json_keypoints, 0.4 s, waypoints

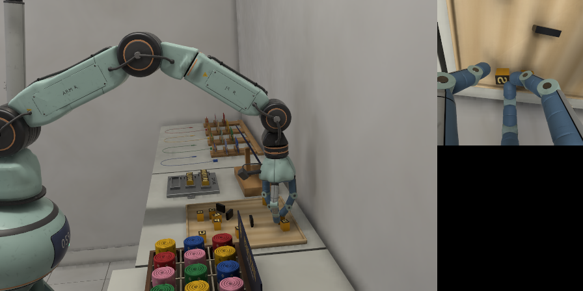R 620 -52 853, 1 0 -100, 36 93 1, 20, tips 0 -38 147, 8 4 147, -7 4 147. Base. Camera 403 -1138 1326, 6 96 -25, 99 -8 -6
{"arm": {"points": [618.6, -52.9, 972.7, 612.8, -71.3, 852.5, 627.3, -33.6, 852.8], "thumb": [0.0, -37.8, 146.8], "index": [7.7, 3.6, 146.7], "middle": [-7.3, 3.7, 146.8]}, "base": [0.0, 0.0, 0.000]}

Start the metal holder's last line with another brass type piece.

{"arm": {"points": [632.2, -49.5, 971.6, 636.0, -69.0, 851.5, 629.0, -28.8, 851.7], "thumb": [0.0, -37.8, 146.9], "index": [7.3, 3.6, 146.4], "middle": [-6.4, 3.3, 146.4]}, "base": [0.0, 0.2, 0.000]}
